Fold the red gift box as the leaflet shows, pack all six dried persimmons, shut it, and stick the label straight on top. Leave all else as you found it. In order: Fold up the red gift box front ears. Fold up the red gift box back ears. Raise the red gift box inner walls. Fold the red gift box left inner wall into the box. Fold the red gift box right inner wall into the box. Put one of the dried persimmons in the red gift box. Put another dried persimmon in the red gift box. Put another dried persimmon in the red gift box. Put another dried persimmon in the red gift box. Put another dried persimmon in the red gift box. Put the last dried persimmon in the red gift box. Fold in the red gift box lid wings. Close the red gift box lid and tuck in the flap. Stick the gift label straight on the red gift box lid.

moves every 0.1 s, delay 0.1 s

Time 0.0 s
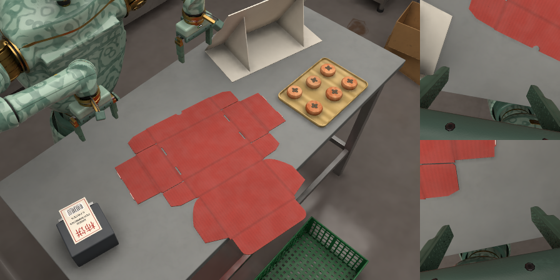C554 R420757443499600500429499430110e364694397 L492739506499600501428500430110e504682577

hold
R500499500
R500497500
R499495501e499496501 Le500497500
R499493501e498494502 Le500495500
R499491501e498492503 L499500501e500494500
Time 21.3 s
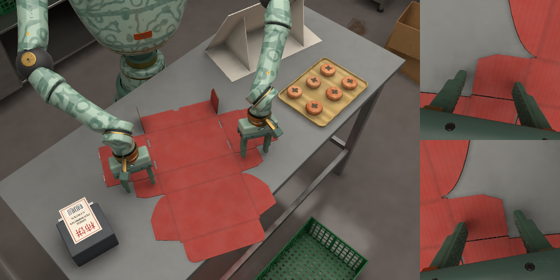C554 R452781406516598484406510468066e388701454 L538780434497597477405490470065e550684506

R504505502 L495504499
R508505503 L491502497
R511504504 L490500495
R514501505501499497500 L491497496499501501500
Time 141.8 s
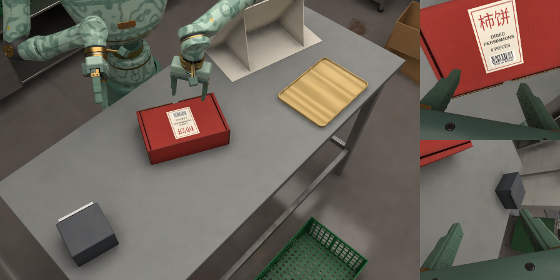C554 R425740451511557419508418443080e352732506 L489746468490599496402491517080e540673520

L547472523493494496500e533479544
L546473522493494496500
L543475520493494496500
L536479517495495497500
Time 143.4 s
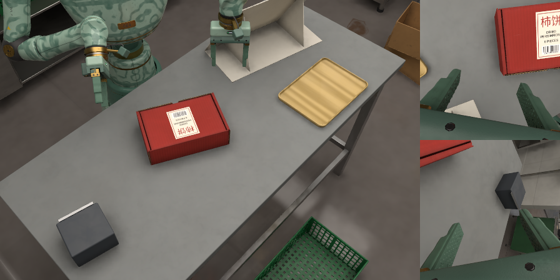C554 R425740451511557419508418443080e352732506 L518729481499598479400500504080e559662551

done
